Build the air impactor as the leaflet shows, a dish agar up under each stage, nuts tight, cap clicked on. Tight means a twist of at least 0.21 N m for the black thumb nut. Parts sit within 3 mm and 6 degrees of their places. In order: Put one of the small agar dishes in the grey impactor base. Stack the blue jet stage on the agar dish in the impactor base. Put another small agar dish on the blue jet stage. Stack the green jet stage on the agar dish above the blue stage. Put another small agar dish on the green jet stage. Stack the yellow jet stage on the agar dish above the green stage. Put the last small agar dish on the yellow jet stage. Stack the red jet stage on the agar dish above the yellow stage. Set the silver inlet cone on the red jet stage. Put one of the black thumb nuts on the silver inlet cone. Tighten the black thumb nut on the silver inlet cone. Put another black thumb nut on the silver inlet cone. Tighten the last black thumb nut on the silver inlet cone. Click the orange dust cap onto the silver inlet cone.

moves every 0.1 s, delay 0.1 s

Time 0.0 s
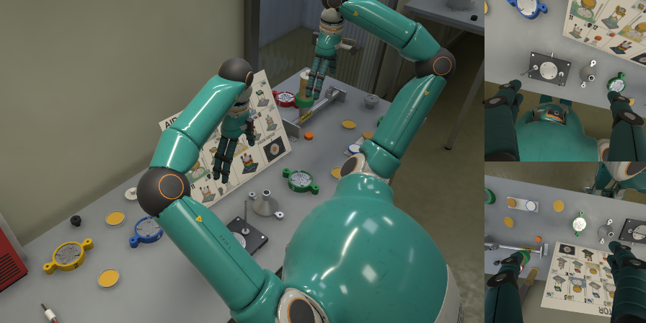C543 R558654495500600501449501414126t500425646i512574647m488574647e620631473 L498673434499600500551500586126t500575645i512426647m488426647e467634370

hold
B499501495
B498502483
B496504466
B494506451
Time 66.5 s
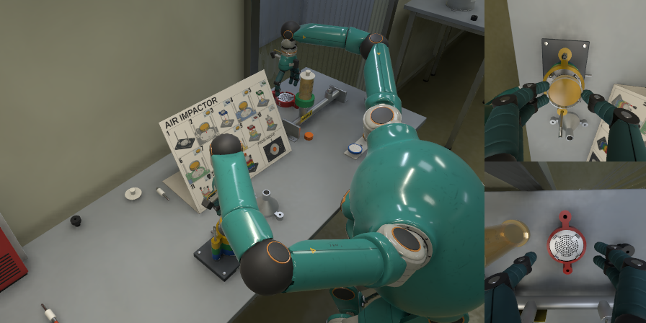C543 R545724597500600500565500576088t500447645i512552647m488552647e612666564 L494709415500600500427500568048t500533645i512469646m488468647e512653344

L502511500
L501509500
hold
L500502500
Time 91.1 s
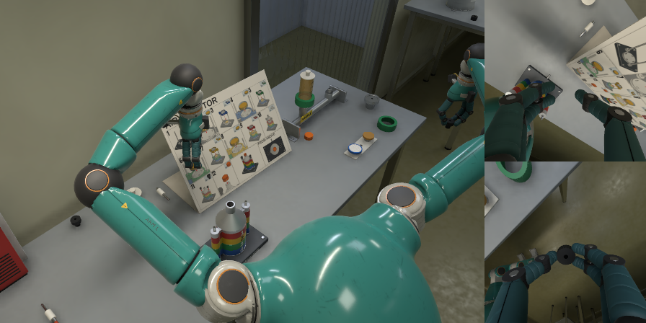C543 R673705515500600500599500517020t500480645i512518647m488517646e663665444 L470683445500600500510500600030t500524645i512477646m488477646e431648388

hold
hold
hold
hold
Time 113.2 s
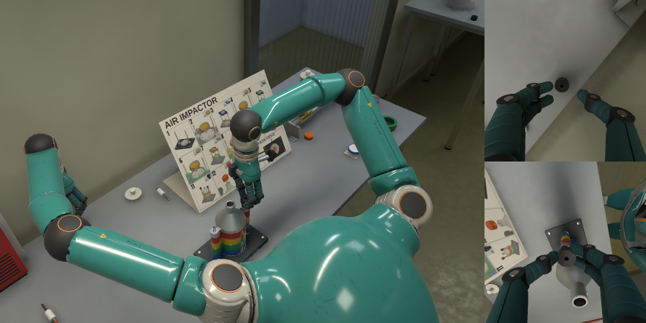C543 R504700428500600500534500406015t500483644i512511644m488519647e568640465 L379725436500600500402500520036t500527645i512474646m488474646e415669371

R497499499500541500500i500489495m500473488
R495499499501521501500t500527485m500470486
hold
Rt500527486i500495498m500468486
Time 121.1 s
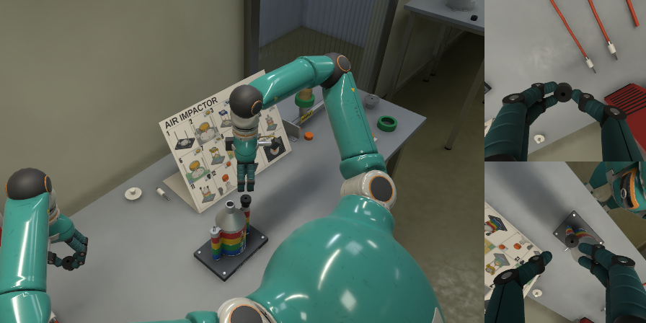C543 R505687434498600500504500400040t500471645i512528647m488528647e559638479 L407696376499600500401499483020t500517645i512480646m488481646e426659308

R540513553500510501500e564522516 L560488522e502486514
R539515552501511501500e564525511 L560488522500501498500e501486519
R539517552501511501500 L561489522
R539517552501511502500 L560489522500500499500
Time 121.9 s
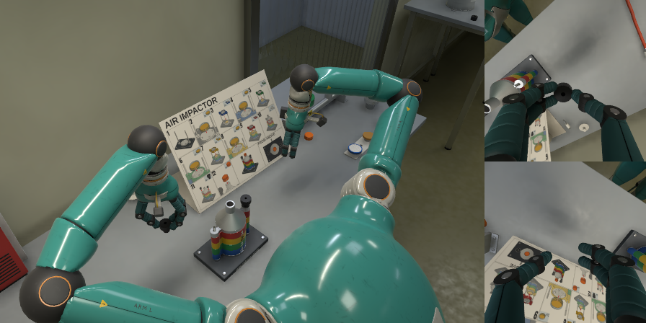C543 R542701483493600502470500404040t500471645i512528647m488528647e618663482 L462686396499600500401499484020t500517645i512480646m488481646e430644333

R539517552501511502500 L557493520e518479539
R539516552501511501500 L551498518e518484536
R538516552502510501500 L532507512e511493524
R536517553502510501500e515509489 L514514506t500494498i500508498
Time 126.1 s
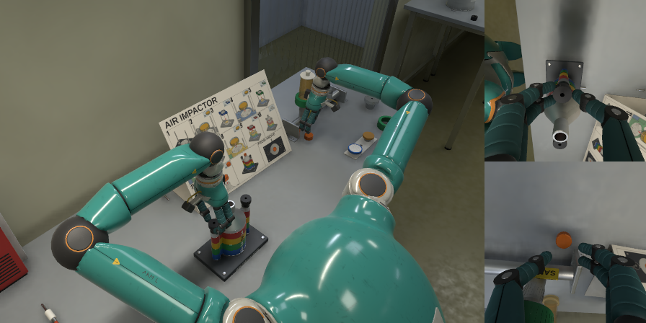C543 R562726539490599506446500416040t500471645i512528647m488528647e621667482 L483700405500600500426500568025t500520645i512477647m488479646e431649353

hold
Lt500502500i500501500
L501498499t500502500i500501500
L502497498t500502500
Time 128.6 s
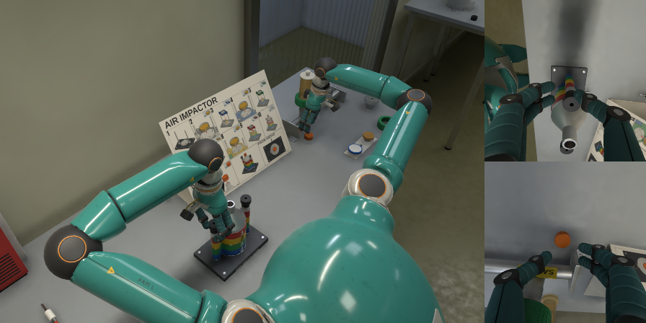C543 R562726538490599507446500416040t500471645i512528647m488528647e621667482 L483700401500600500426500568032t500525646i512476647m488477646e430649350

L518500510
L517499499t500498499
L514500492t500495499
L510501487t500494499
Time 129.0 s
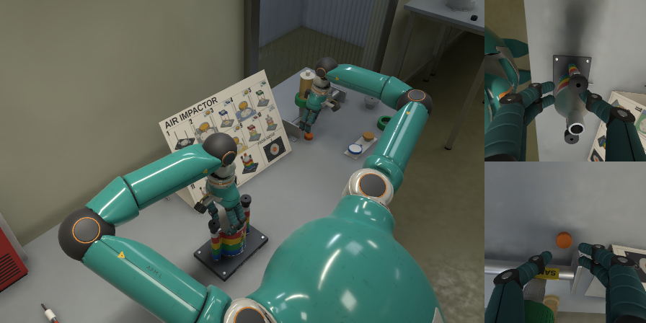C543 R562726539490599507446500416040t500471645i512528647m488528647e621667482 L490700404500600500427500568038t500531647i512476647m488477646e433647357

L506501481t500492498
L497500478t500491498
L486500479t500492498
L478500489t500497499
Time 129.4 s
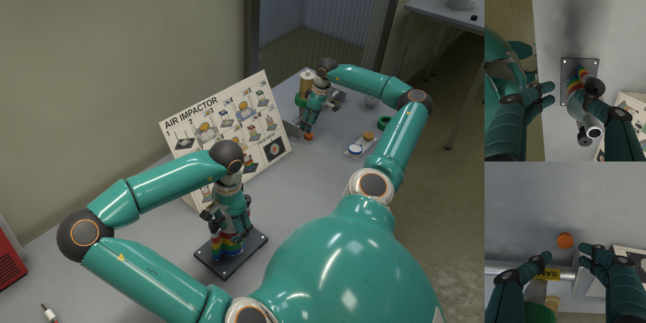C543 R563726539489599506446500416040t500471645i512528647m488528647e621667482 L492700398500600500428500569028t500522644i512476647m488477646e433646354

L478501499t500502501
L483501509
L487501515t500507502
L494501521t500512503
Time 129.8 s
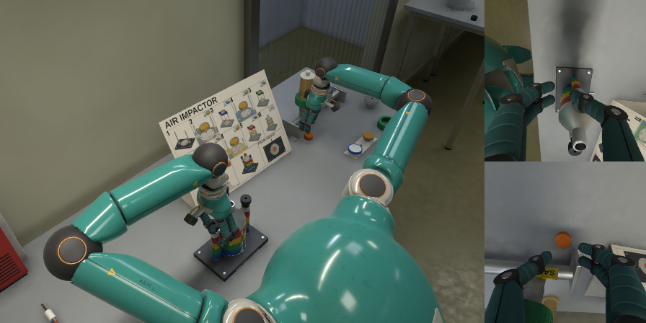C543 R562726538489599507446500416040t500471645i512528647m488528647e621667482 L485700397500600499427500568020t500513642i512476647m488477646e430649348

L502501524t500515504
L513500522t500516504
L520501512t500507502
L518500500t500502501
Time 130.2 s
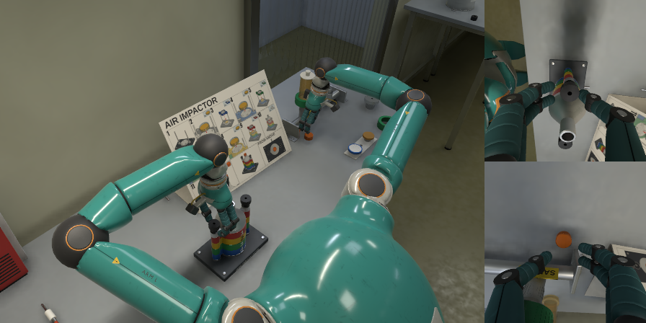C543 R562726539490599506446500416040t500471645i512528647m488528647e621667482 L487700405500600500427500568036t500529646i512476647m488477646e431649354

L515500492t500496500
L510500486t500494499
L505500482t500491498
L496500479t500490498e495497483
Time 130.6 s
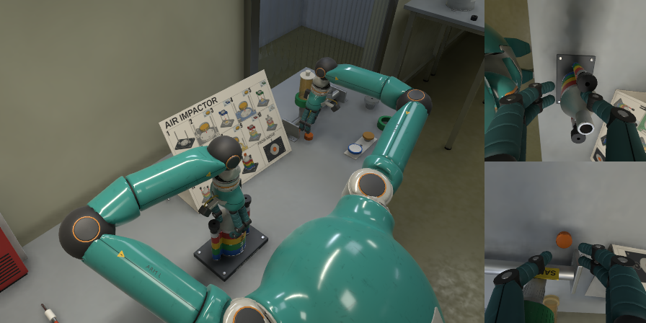C543 R562726539490599506446500416040t500471645i512528647m488528647e621667482 L493700402500600501427500569039t500532647i512476647m488477646e434647357

L486501479t500491498
L478500488t500497499
L478501499t500502500
L482501509t500504501
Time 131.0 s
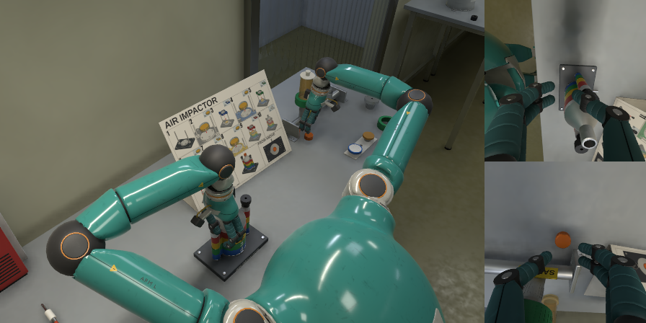C543 R562726538490599507446500416040t500471645i512528647m488528647e621667482 L488700395500600500427500568024t500518644i512476647m488477646e431647350

L486501516t500507502
L491501523t500512503
L497501526t500515504
L503500521t500513503
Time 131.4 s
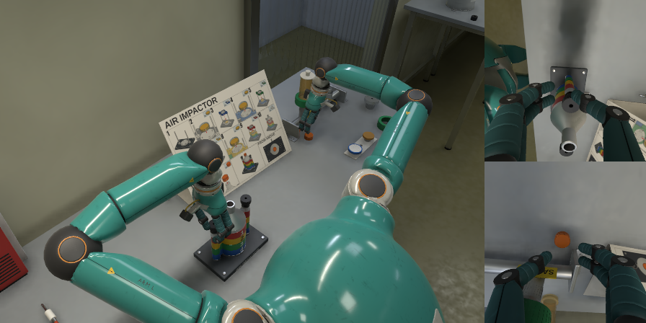C543 R562726538490599507446500416040t500471645i512528647m488528647e621667482 L482700401500600500426500568028t500522644i512476647m488477646e430650350

Lt500505501
Lt500499500
Lt500496500
hold
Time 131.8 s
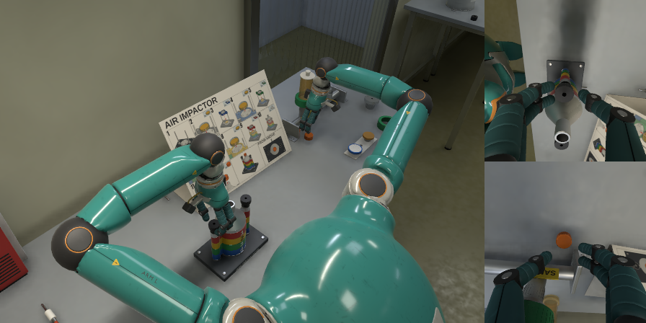C543 R562726538490599507446500416040t500471645i512528647m488528647e621667482 L483700405500600500427500568035t500528646i512476647m488477646e431650354

hold
L510500501
L519501500
L521501497
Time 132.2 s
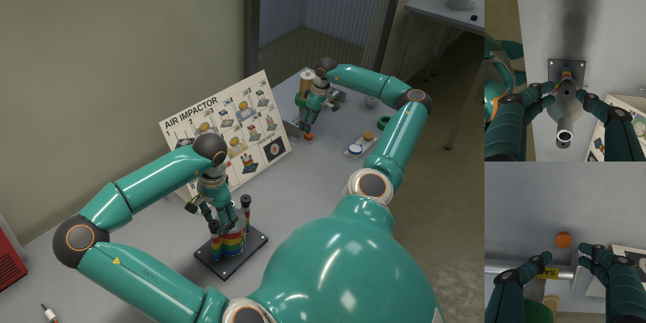C543 R562726538490599507446500416040t500471645i512528647m488528647e621667482 L487700405500600500427500568033t500527646i512476647m488477646e432649356

L518500492t500498499
L513500485
L506500480t500495499
L495500479t500493498
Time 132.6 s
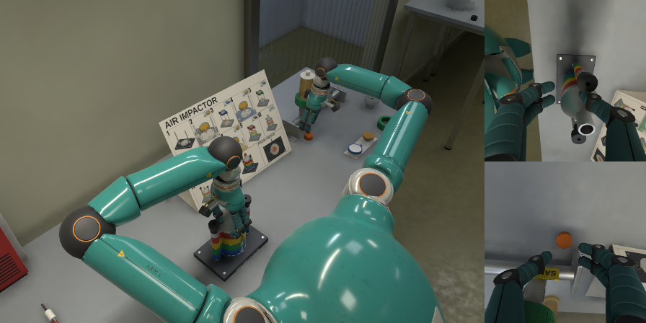C543 R562726539489599506446500416040t500471645i512528647m488528647e621667482 L493700402500600501427500569035t500529646i512476647m488477646e434647357

L485500481t500495499
L480501490t500501500
L479501500t500504501e493504484
L482501509t500506502
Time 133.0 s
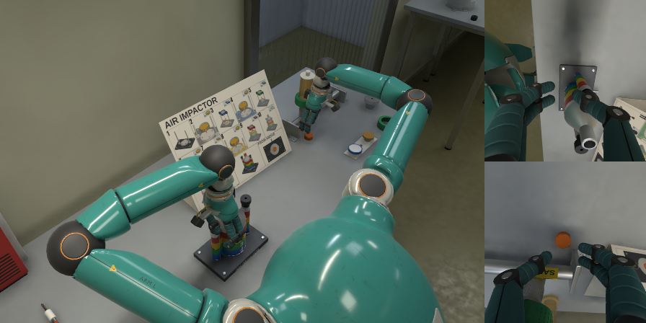C543 R562726538490599507446500416040t500471645i512528647m488528647e621667482 L488700395500600500427500568025t500518643i512476647m488477646e431648350

L487501515t500509503
L494501521t500512504
L503501523t500514504
L514501519t500510502
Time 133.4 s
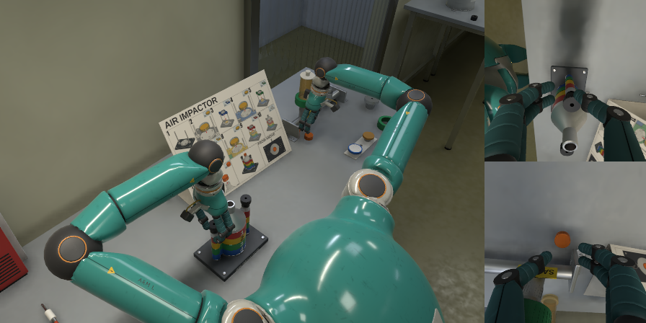C543 R562726538490599507446500416040t500471645i512528647m488528647e621667482 L483700401500600500426500568032t500525646i512476647m488477646e430649350

L518500510
L517500500t500498499
L515500492t500495499
L511500486t500494499
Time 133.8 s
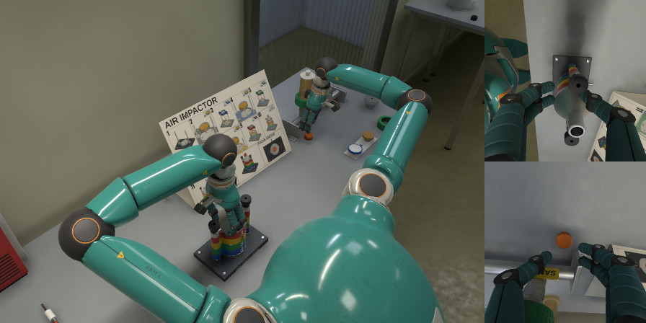C543 R562726539490599507446500416040t500471645i512528647m488528647e621667482 L490701404500600500427500568038t500531647i512476647m488477646e433648357

L505500481t500492499
L496500476t500491498
L487500475t500493498
L478501486
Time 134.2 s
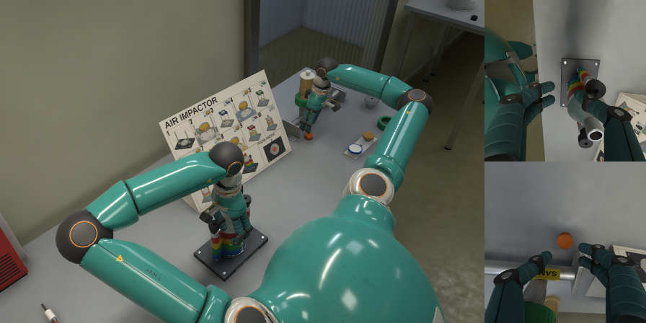C543 R562726538489599507446500416040t500471645i512528647m488528647e621667482 L491700395500600500427500568029t500522645i512476647m488477646e432647352

L476501499t500501500
L479500511t500503501
L485500518
L495500522
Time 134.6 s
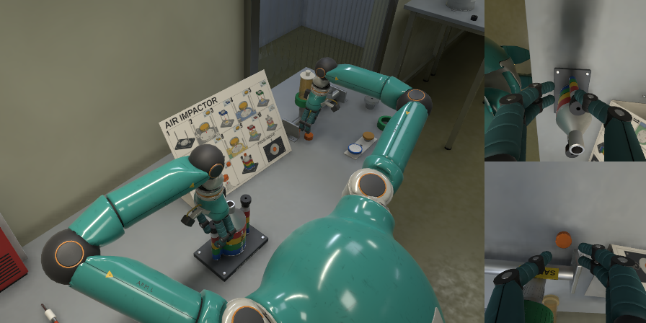C543 R562726539490599506446500416040t500471645i512528647m488528647e621667482 L483701397500600500427500568030t500523645i512476647m488477646e429650347

L502500522e507497518
L504500514t500501500
L502500505
hold
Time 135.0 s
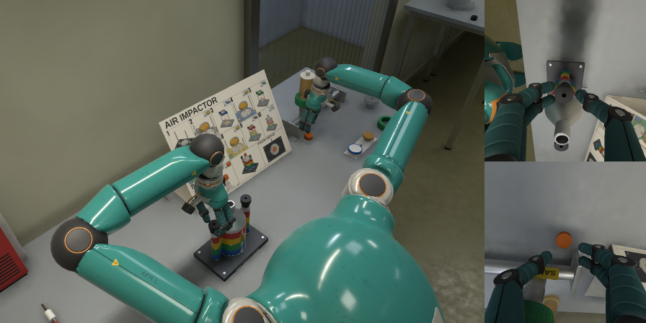C543 R562726539490599506446500416040t500471645i512528647m488528647e621667482 L483701405500600500427500568031t500525645i512476647m488477646e431650353

hold
L500500500500482500500m500499500
L499501500500464500500t500496499i500504499m500502500
L499501500500458500500t500498500i500502500m500501500
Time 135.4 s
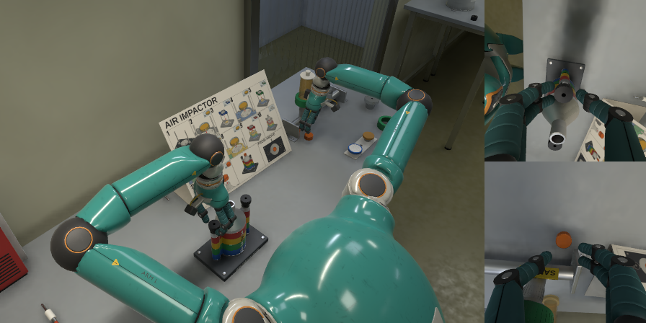C543 R562726539490599506446500416040t500471645i512528647m488528647e621667482 L483701405500600500415500553032t500525645i512476647m488476646e431649353

L499500499500458500500t500495499i500504499m500504500
L500499499499458500500t500490497i500508498m500508498
L500500500499460500500t500497500i500503500m500503500e506487495
L500500501500475500500t500503502i500499501m500499501
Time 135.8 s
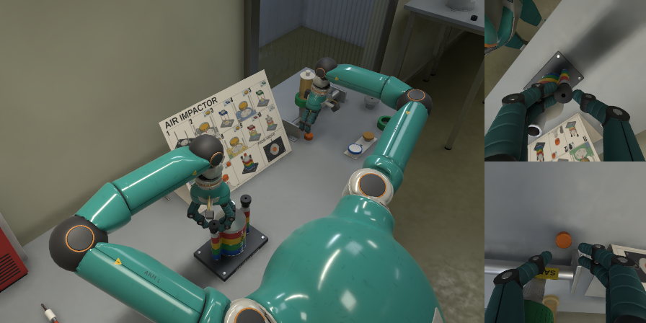C543 R562726538490599507446500416040t500471645i512528647m488528647e621667482 L483701404500600499400500494021t500518644i512481646m488481646e432645351

Lt500492497i500507498m500507498
L499500500500500500500t500480491i500516494m500516494
L500500500500502500500t500482492i500514495m500513495
L500500500500504500500i500515495m500512496
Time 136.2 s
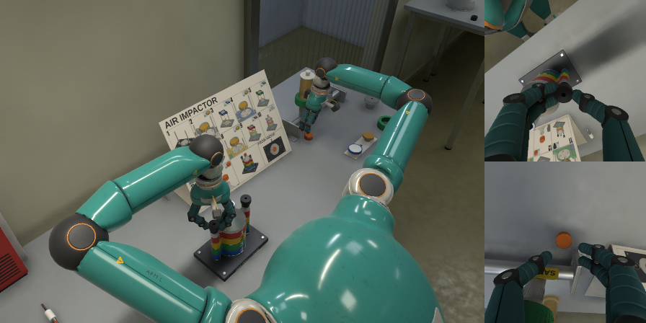C543 R562726539490599506446500416040t500471645i512528647m488528647e621667482 L483701404500600500402500480018t500517644i512481646m488483645e433643350

L500500500500509500500t500483492i500516494m500513495
L500499501500525500500
L500499501500542500500
L500500501501549500500
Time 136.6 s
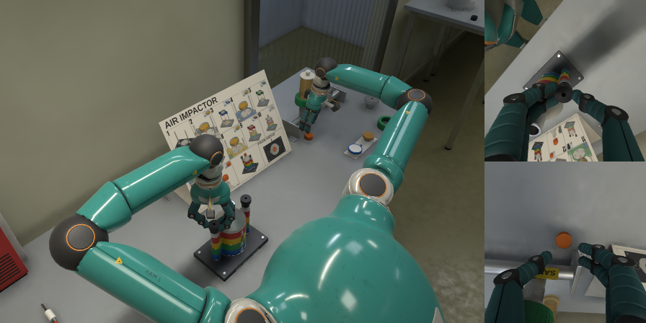C543 R562726539490599506446500416040t500471645i512528647m488528647e621667482 L483701405500600500401500516018t500517644i512482646m488483645e432646351

L500500500501551500500
L500500500500551500500t500482492i500517493m500514495e497511507
L500500500500551500500t500479490i500519492m500516494
L500499500501551500500t500476488i500521491m500518492
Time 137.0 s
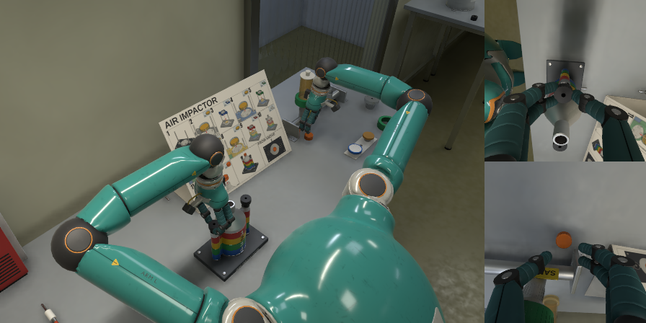C543 R562726539490599506446500416040t500471645i512528647m488528647e621667482 L483701405500600500432501574018t500517644i512482646m488483645e430650354

L500500500501551500500t500475487i500522490m500519492
L500500500501551500500
L500499500500548500500e498510506
L499499500500530500500
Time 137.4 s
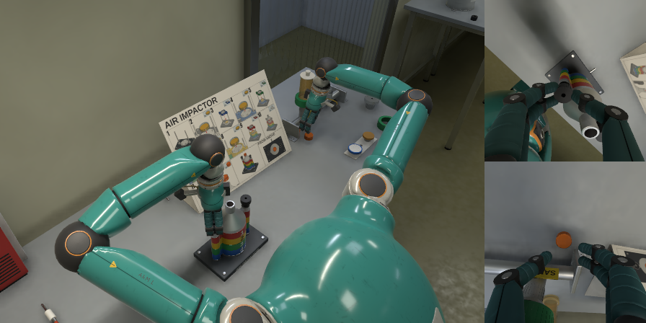C543 R562726539489599507446500416040t500471645i512528647m488528647e621667482 L484701405500600500501500600017t500517644i512482646m488483645e429657357

L499500500500511500500
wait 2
Lt500481491i500517493m500515494
L499499500t500493497i500506498m500505498
Lt500501500i500499500m500499500
Lt500501500i500499500m500498500
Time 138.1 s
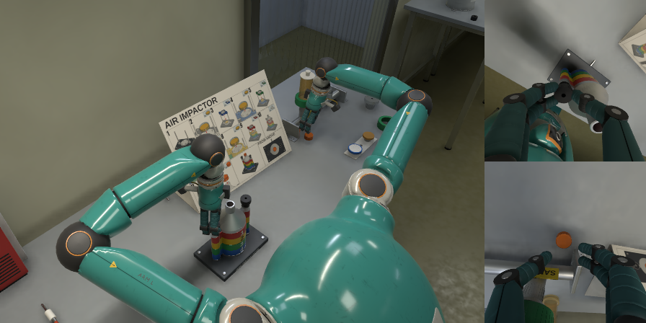C543 R562726539489599507446500416040t500471645i512528647m488528647e621667482 L484701405500600500518500598018t500517644i512482646m488483645e429658358

Lm500499500
L500500500500499500500
L500500500500495500500
L499500500500477501500
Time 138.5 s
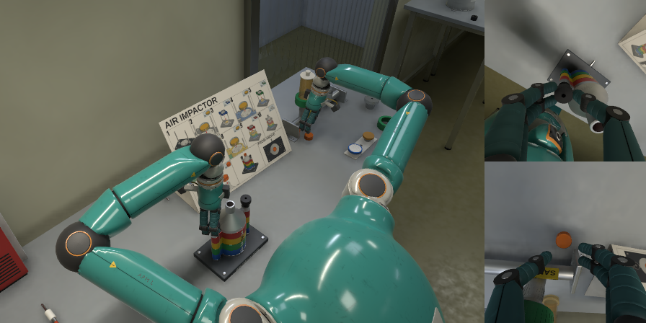C543 R562726539490599506446500416040t500471645i512528647m488528647e621667482 L484701405500600500518500598022t500519644i512480646m488481646e429658358

L499500500500458501500
L499500500500450500500m500502499
L499500500500448500500
L499500500500448500500t500499499
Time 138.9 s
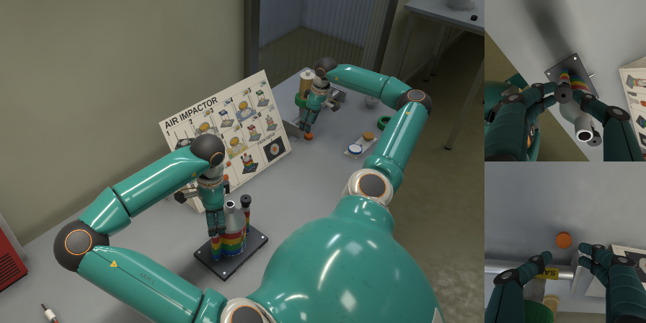C543 R562726539490599506446500416040t500471645i512528647m488528647e621667482 L483701405500600500467500594022t500519644i512480646m488480646e429654356

L500500500499448500500m500503499e505484492
L500500500499448500500
L499499500500448500500m500503500
L499500499500448500500
